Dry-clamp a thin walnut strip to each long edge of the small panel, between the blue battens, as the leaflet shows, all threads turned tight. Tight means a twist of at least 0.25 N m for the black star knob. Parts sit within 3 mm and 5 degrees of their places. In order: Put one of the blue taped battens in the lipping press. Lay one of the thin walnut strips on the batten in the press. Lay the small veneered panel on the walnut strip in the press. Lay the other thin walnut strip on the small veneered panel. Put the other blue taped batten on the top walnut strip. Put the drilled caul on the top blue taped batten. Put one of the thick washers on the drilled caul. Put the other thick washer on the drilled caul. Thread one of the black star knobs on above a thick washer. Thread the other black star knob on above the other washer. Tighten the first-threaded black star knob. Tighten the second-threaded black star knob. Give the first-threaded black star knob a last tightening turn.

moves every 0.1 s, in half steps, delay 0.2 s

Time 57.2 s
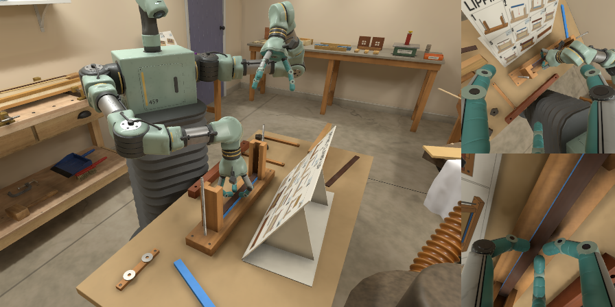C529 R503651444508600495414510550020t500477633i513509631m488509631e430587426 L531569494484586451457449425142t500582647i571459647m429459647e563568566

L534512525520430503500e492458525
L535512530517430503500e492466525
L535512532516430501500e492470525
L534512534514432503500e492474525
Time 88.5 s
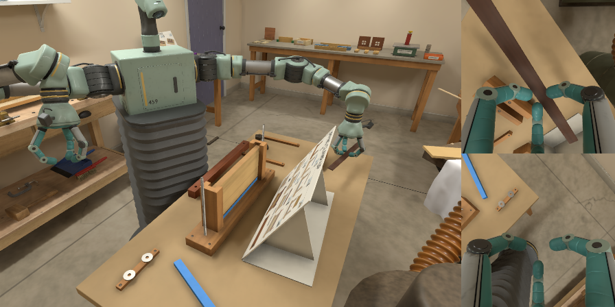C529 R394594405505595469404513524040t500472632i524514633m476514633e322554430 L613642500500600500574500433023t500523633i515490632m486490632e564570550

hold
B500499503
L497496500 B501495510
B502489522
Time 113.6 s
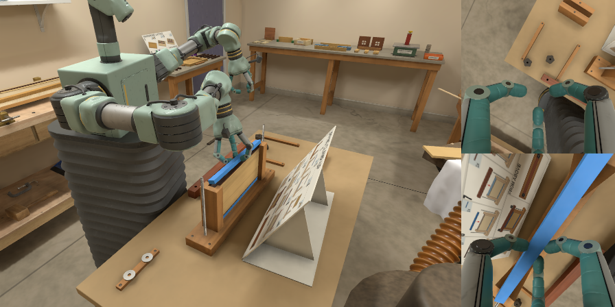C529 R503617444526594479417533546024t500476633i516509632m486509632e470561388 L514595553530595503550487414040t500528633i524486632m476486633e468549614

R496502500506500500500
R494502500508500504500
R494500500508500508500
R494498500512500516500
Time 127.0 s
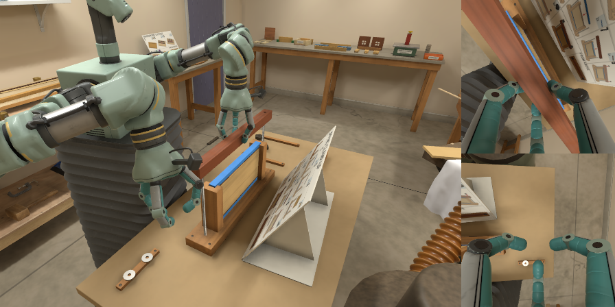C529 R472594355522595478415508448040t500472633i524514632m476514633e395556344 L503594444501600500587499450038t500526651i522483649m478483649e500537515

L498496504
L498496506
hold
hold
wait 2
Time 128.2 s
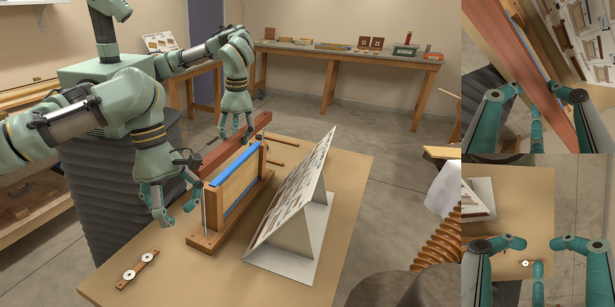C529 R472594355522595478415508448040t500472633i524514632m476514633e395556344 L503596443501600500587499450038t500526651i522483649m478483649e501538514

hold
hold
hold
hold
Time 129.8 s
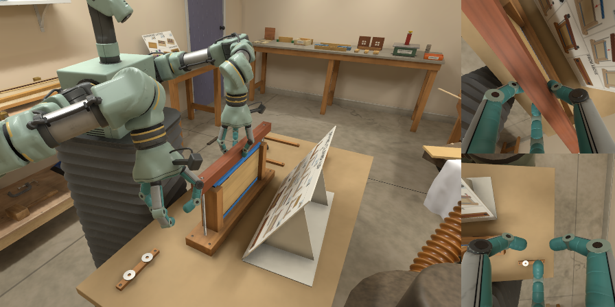C529 R472594355522595478415508448040t500472633i524514632m476514633e395556344 L503607443501600500587499450038t500526651i522483649m478483649e503545514

hold
hold
L498496502
hold
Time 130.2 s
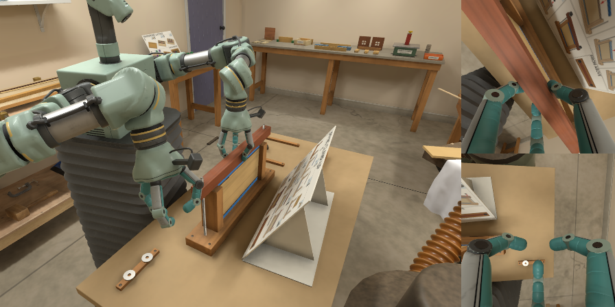C529 R472594355522595478415508448040t500472633i524514632m476514633e395556344 L503610443501600500587499450038t500526651i522483649m478483649e504547514

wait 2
R484514510t500498500i502501500m498501500 L498498504t500491498i498505499m502505499
R468534516 L498500504t500499500i499500500m501500500
R448560524 Lt500501500i501499500m499499500
R432576530500500502500 Lt500502499i503499500m497499500
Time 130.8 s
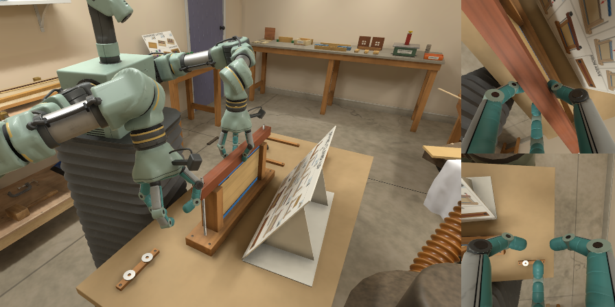C529 R471595355522595478415508448041t500471633i525514632m475514633e395556344 L503610443501600500587499450039t500527652i522483649m478483649e504547514

R422590534500500504500 Lt500503499i504499500m496499500
R418596538502502506500 L498498502t500508497i507498499m493498499
R418598538508502512500 Lt500512496i511496498m489496498
R418598538516502518500 L498494502t500508496i508498498m492498498
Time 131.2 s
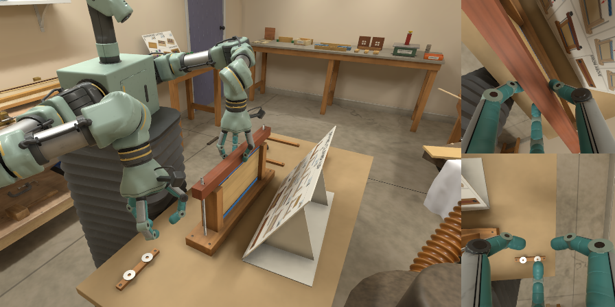C529 R461608359521595477415506448044t500470633i526515632m474515633e387562343 L503610443501600500587499450045t500530651i525482649m475482649e504547514

R418598536522500522500 L498472504t500502498i503501499m497501499
R420600536526500522500 L498446510496500498500t500498499i499502499
R422598534528500522500 L500434542488502490500m502502500
R426596532526502520500 L504436578480506480500t500498500
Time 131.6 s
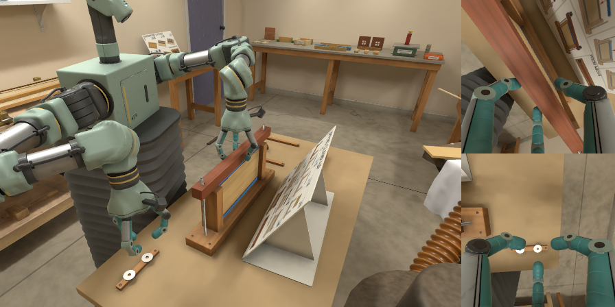C529 R448624365512598485414503449044t500470633i526515632m474515633e379568344 L503609443501600500587499450061t500538647i533480647m467480647e503546514

R438590528520502514500 L506452608474510472500t500499500
R450580524512500510500 L508466622474514468500i500501500
R468568516506500504500 L508478630480516468500
R482554508 L510484636488516472500
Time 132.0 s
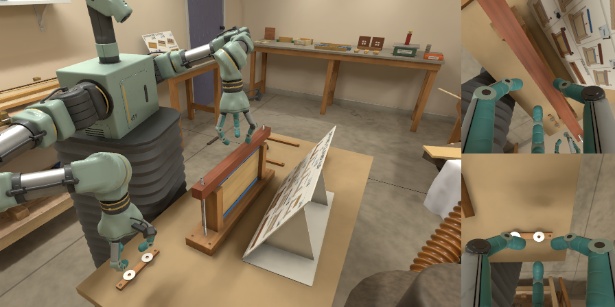C529 R438638369502600497413500450044t500470633i526515632m474515633e372571345 L504600452510599491585487449057t500536647i531481647m469481647e505541528

R492534502 L510488640500518480500
L512492644508518486500
R498504502 L514492644514520490500
L514494646518520492500
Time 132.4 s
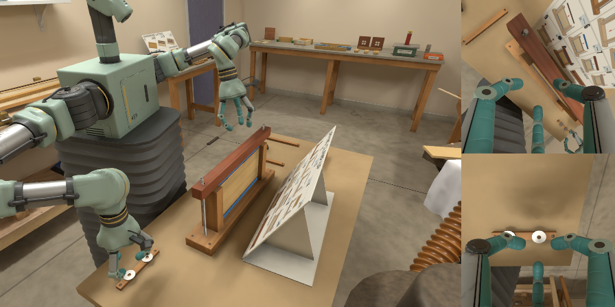C529 R434648371500600500413500450044t500470633i526515632m474515633e370572345 L506597475525595482576469442057t500536647i532482647m469482647e504539553

L512494646518520494500
L512494644520520494500
L514492644520520498500
L514492644520520500500
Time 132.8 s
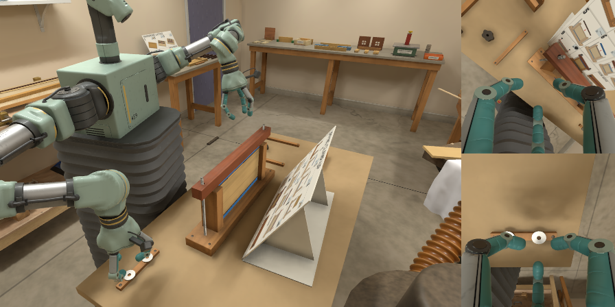C529 R434649371500600500413500450044t500470633i526515632m474515633e371572345 L509596498527595487567471432057t500536647i532482647m469482647e497538574

L514492644520520502500
L512494644520520502500
L512494642518518500500
L512494636516516498500
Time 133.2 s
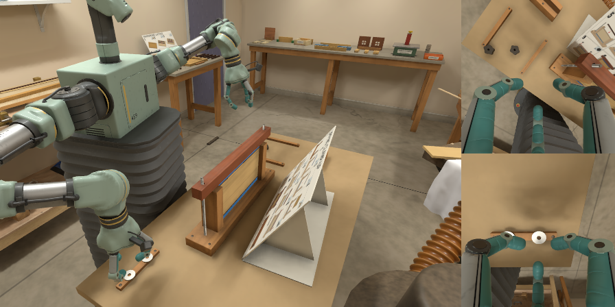C529 R434649371500600500413500450044t500470633i526515632m474515633e371572345 L511595521527596494559479422057t500536647i532482647m469482647e487540592

L510494624516512494500
L510494608516510492500
L506496586512506492500
L504496566508504494500
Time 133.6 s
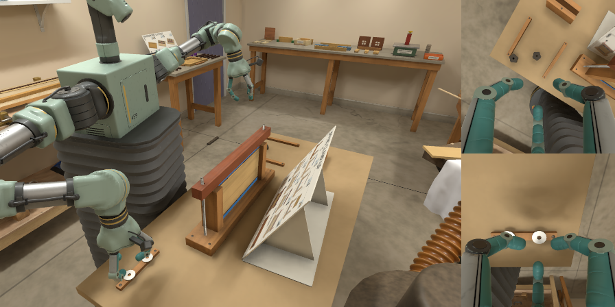C529 R434649371500600500413500450044t500470633i526515632m474515633e371572345 L513595542528596500552485416057t500536647i532482647m469482647e475544607

L502496542
hold
hold
hold
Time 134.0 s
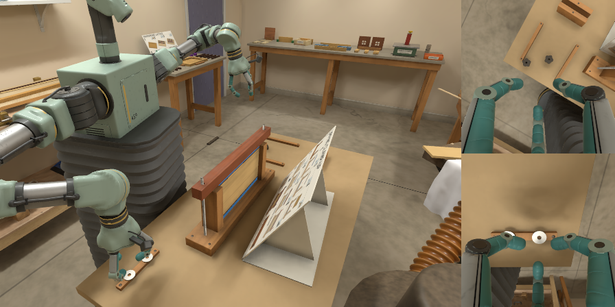C529 R434649371500600500413500450044t500470633i526515632m474515633e371572345 L514594552531595503549487414057t500536647i532482647m469482647e467548613

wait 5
R498498500 L498498500
L498498498
hold
hold
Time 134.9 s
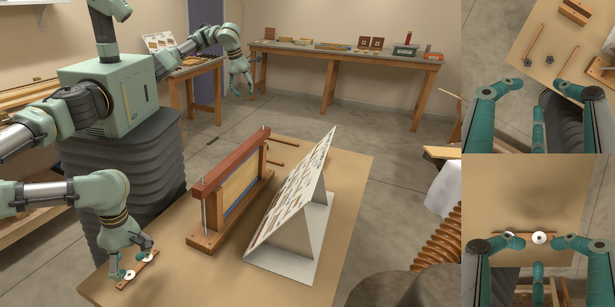C529 R434649371500600500413500450044t500470633i526515632m474515633e371572345 L514594553531595503549487414057t500536647i532482647m469482647e467548614

R498498500
L498498502
hold
R498508500
R498526498
R496540496
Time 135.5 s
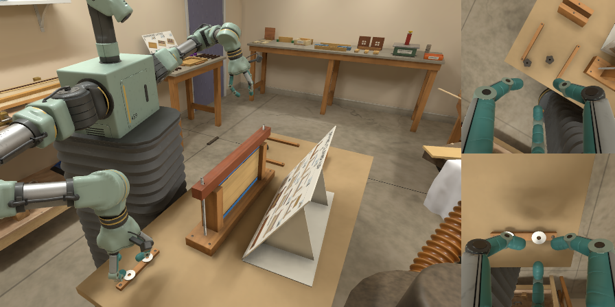C529 R434649371500600500413500450044t500470633i526515632m474515633e371572345 L514594552531595503549487414057t500536647i532482647m469482647e467548614

R496544498
R496540498
R498532500
R498524500500500500500
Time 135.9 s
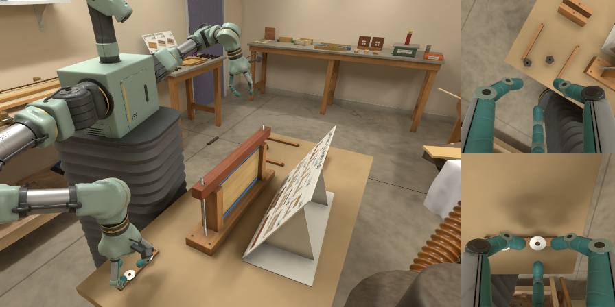C529 R434655370500600500413500450044t500470633i526515632m474515633e372573345 L515594552531595503549487414057t500536647i532482647m469482647e467548614

hold
R498504502
hold
hold
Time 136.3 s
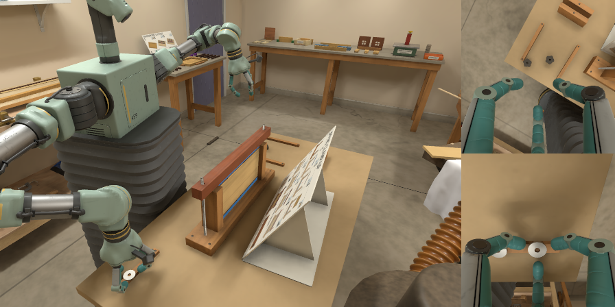C529 R434659370500600500413500450044t500470633i526515632m474515633e374573344 L515594552531595503549487414057t500536647i532482647m469482647e467548614

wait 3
Rt500506500i496498500m504497500
hold
Rt500506500i496498500m504498500
Rt500504500i496497500m505498500
Ri496497500m504498500
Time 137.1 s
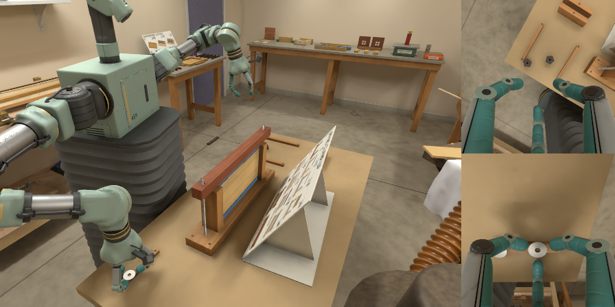C529 R434659370500600500413500450036t500475633i523514632m477513633e374573344 L515594552531595503549487414057t500536647i532482647m469482647e467548614

Rt500502500i496497500m504497500
Rt500503500i496498500m504497500
Rt500503500i496498500m504497500
Rt500504500i496498500m505498500
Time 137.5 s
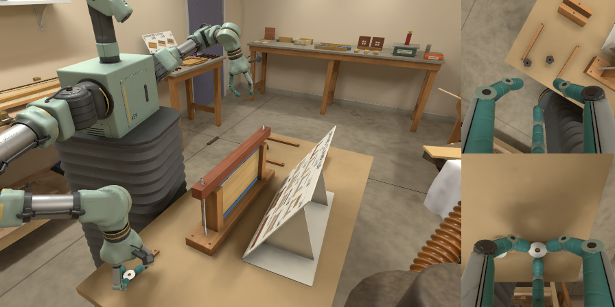C529 R434659370500600500413500450027t500478633i519511632m482510633e374573344 L515594552531595503549487414057t500536647i532482647m469482647e467548614

Rt500498500i498499500m500501500
Rt500501498i497498498m503498498
Rt500502498i496498497m504497497
R498496500t500502498i498499498m503498498
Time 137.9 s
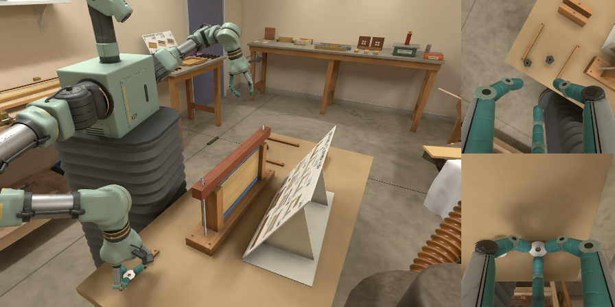C529 R434659370500600500413500450023t500479633i517510633m483510633e374573344 L514594552531595503549487414057t500536647i532482647m469482647e467548614

R498490500t500502499
R498484500
R500480502
R500476502
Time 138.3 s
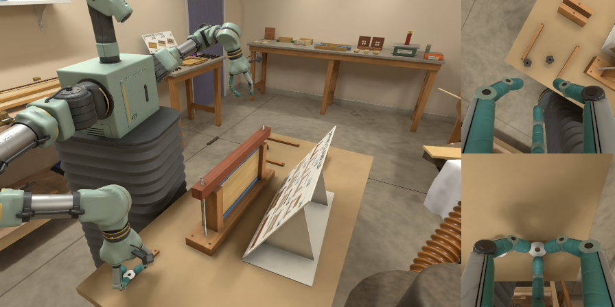C529 R434658370500600500413500450023t500479633i517510632m484509633e374573345 L515594552531595503549487414057t500536647i532482647m469482647e467548614

R498472502
R498474500
hold
hold
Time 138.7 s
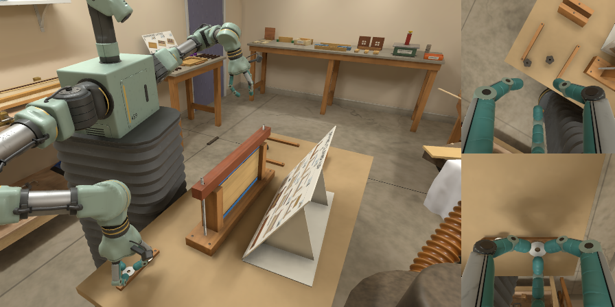C529 R434655370500600500413500450023t500479633i517509632m484509633e372573345 L515594552531595503549487414057t500536647i532482647m469482647e467548614

hold
hold
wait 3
R498470502i497498499
R500440504502498500500t500503499m504498498
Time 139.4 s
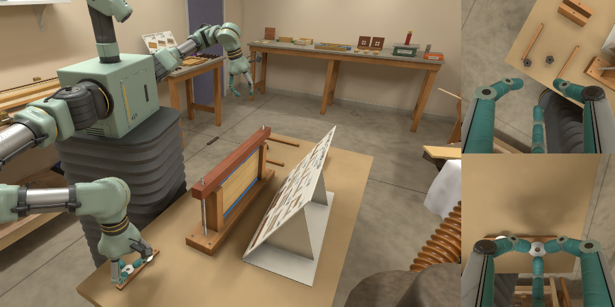C529 R434653370500600500413500450023t500479633i517509632m484509633e372573345 L515594552531595503549487414057t500536647i532482647m469482647e467548614

R504402508
R510378514500496500500i497498498
R520364526500496500500
R530362538500494502500
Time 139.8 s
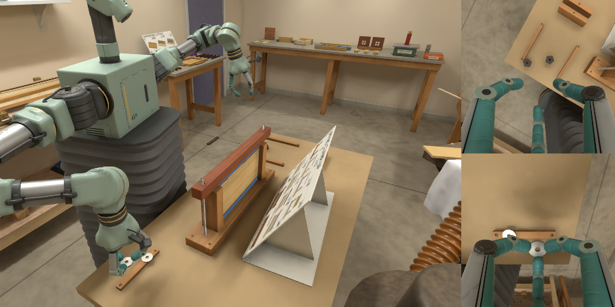C529 R434644371500600500414501450023t500479633i517509633m484510633e370572345 L515594552531595503549487414057t500536647i532482647m469482647e467548614

R542370556500494502500e584466486
R554382570500494502500e608450486
R566400584500494502500e632436490
R574418594500494500500e648428502
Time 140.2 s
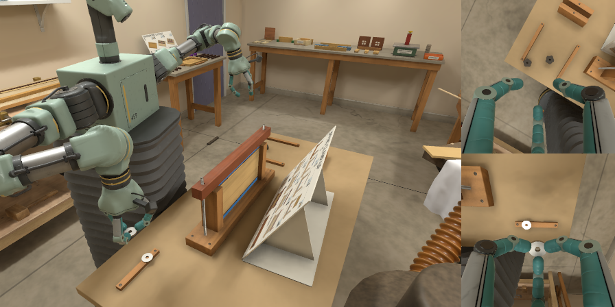C529 R439623377500600500415500447023t500479633i517509633m484510633e375569344 L514594552531595503549487414057t500536647i532482647m469482647e467548614

R580438604500492500500
R586452610500492500500t500502498i498499498m502498498
R590462614500492500500
R590468616500492500500
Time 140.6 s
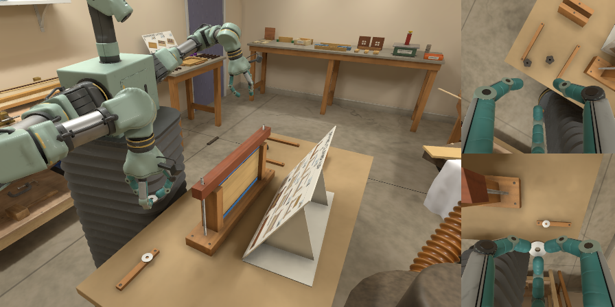C529 R452611391500600500417500444023t500479633i517509633m484510633e397559343 L515595552531595504549487414057t500536647i532482647m469482647e467548614

R590470616500492492500
R588472616500492486500
R588472616498492476500
R586472616498492468500m503498499
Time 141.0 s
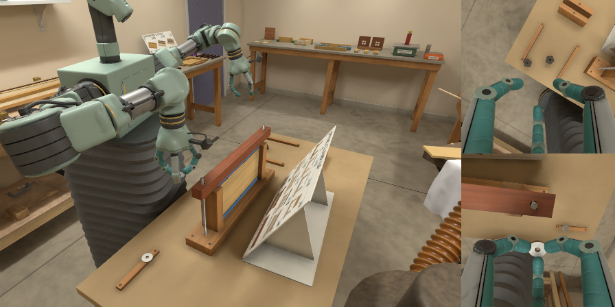C529 R466606409501600499420500440023t500479632i517510632m484509632e423551351 L515595552531595503549487414057t500536647i532482647m469482647e467548614

R586472616500492462500
R586472614504492460500i497498499m503498498
R586472614506492468500t500503499m504498498
R588470612508492476500
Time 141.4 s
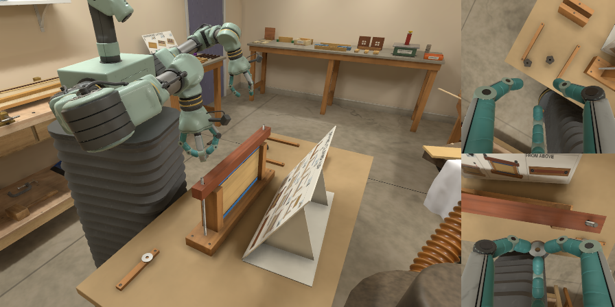C529 R481602428517598498424512437023t500479632i517510632m484509633e443546362 L515595553531595503549487414057t500536647i532482647m469482647e467548614

R590470612508492486500
R590472612508490490500
R590472612508492494500
R590472612508492496500
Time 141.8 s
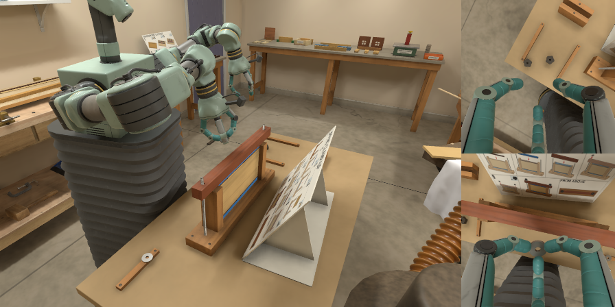C529 R496597446529596503429524434023t500479633i517510633m484510633e457544375 L515595553531595503549487414057t500536647i532482647m469482647e467548614

R590472612504492508500
R590474610500494520500
R584478602494494530500
R578482594492496536500
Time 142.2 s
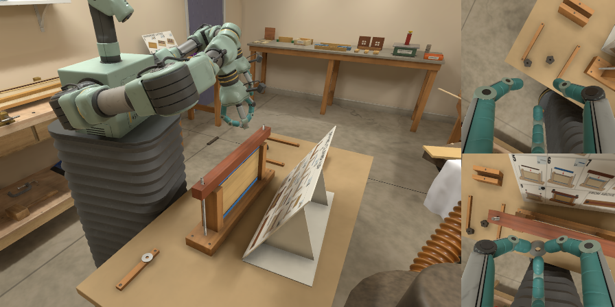C529 R509594462530595507431526432023t500479633i517510633m484510633e468542392 L515595553531595503549487414057t500536647i532482647m469482647e467548614

R568492584490496536500
R562500578492498532500
R546516558494498524500
R526528534
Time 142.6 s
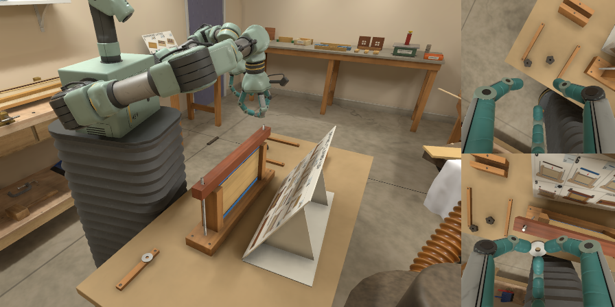C529 R523592479508600503430508429023t500479633i517510633m484510633e476539417 L515595553531595503549487414057t500536647i532482647m469482647e467548614

R510528514
hold
hold
hold
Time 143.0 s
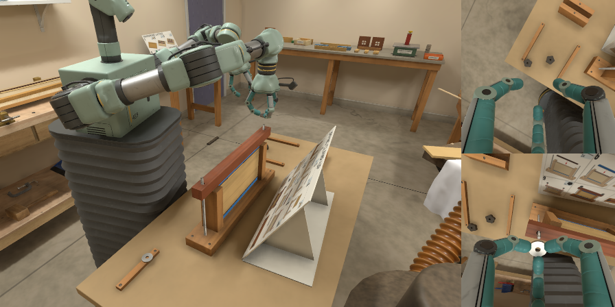C529 R527596486500600500430500429023t500479633i517510633m484510633e478541433 L515595553531595503549487414057t500536647i532482647m469482647e467548614

hold
hold
hold
hold
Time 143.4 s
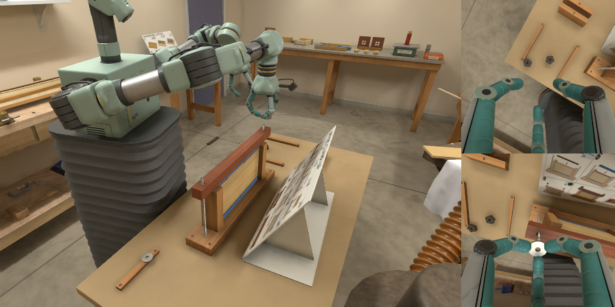C529 R527596486500600501430501429023t500479633i517510633m484510633e479541434 L515595553531595503549487414057t500536647i532482647m469482647e467548614

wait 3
R494498496
hold
hold
R496496496
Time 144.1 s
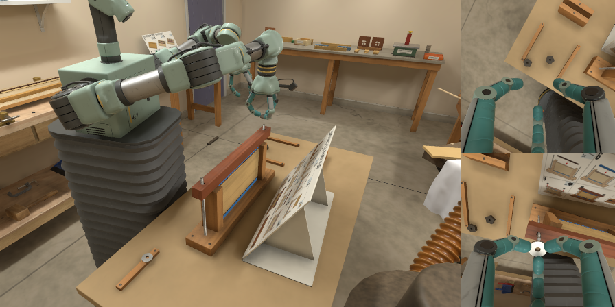C529 R527596485500600501430501429023t500479633i517510633m484510633e479542434 L515595553531595503549487414057t500536647i532482647m469482647e467548614

R496496496
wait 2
R496514496
R498532496498500502500
R498540496
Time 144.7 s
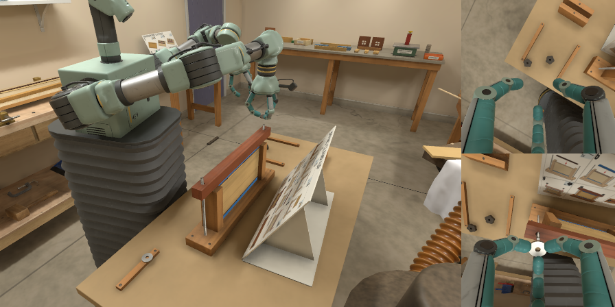C529 R527596485500600501430501429023t500479633i517510633m484510633e479541433 L515595553531595503549487414057t500536647i532482647m469482647e467548614

R498536496
R498526498
R496520498i496498498m503497498
hold
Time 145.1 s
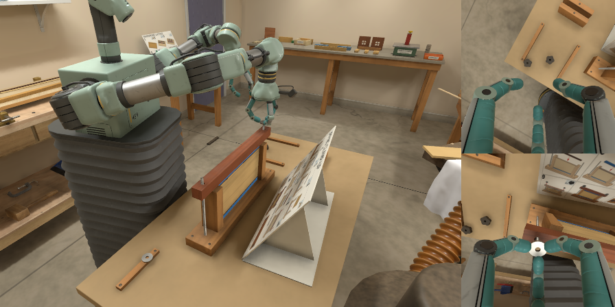C529 R527602485499600500430499429023t500479633i517510633m484510633e480544433 L515595553531595503549487414057t500536647i532482647m469482647e467548614

hold
R496500498
hold
hold
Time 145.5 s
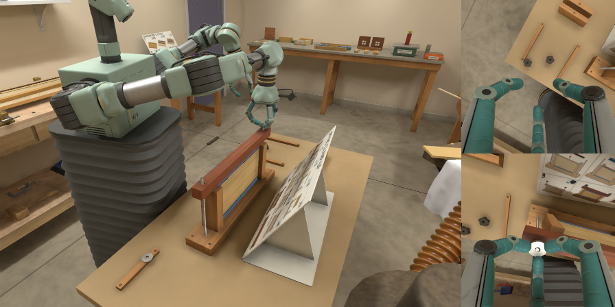C529 R527604485499600500430499429023t500479633i517510633m484509633e480546432 L515595553531595503549487414057t500536647i532482647m469482647e467548614

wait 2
R496504498
R496510498
R496514498
R496516498
hold
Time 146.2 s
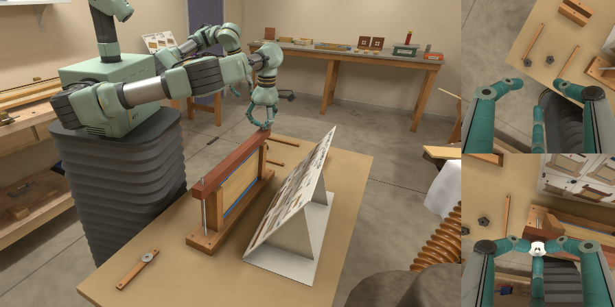C529 R527606485499600500430499429023t500479633i517510633m484509633e480547432 L515595553531595503549487414057t500536647i532482647m469482647e467548614

hold
hold
hold
hold
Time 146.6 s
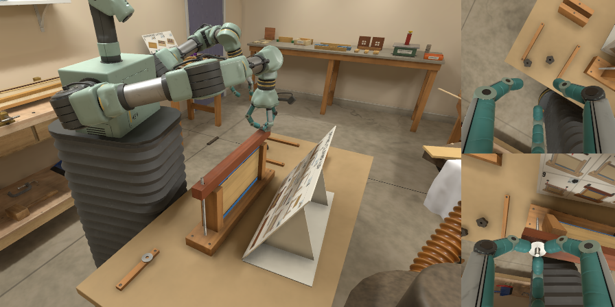C529 R527608485499600500430499429023t500479633i517510633m484509633e480548432 L515595553531595503549487414057t500536647i532482647m469482647e467548614

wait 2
R496498498t500501499i498499499m502499499
R496500498t500500499i499500500m501500500
Rt500498500i501501500m499501500
R496496496500500498500t500497500i503502500m497502500
R492474488502500496500t500496500i504502500m496502500
R486452476504502490500t500494500i507504500m493504500
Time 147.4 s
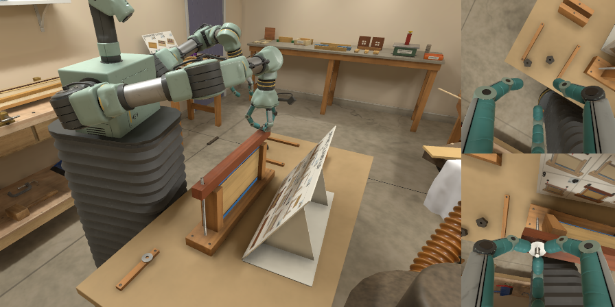C529 R527608485499600500430499429023t500479632i516510633m484509633e480548432 L515595553531595503549487414057t500536647i532482647m469482647e467548614

R472444452506502480500
R456450428508504472500
R442464406510504462500
R432474390512506458500e448502326
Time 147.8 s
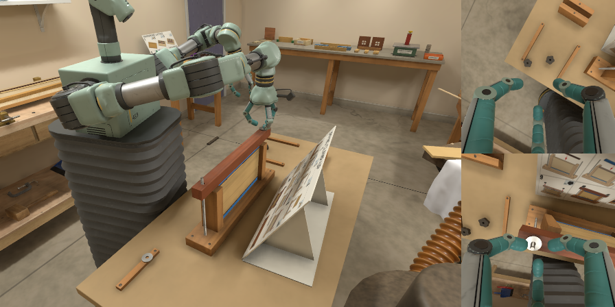C529 R526603482504600501429503429036t500473633i522513633m478513633e479545426 L515595553531595503549487414057t500536647i532482647m469482647e467548614

R428480380508508462500e438506334
R424486374504508472500
R424488370498510484500
R422492368496510494500
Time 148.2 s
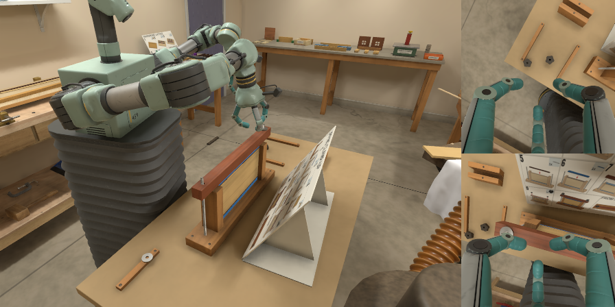C529 R518598466525597506430522432040t500472633i524514633m476514633e472543399 L515594552531595503549487414057t500536647i532482647m469482647e467548614

R424492366494512500500
R424494366492512504500
R424494364492512504500
R424492364492512504500
